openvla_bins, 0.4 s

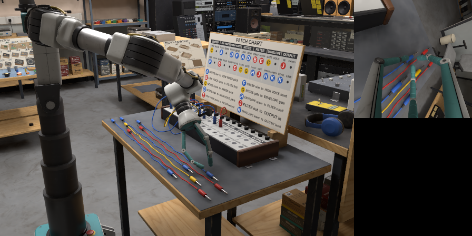R 105 158 1224, 37 88 -30, -56 -5 -83, 26, tips 0 -19 200, 17 10 199, -17 10 200. Base. Camera 607, -2 -94 -34

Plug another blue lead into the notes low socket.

134 142 130 128 132 130 38 128 128 128 128 128 128 128 128 128 128 128 128
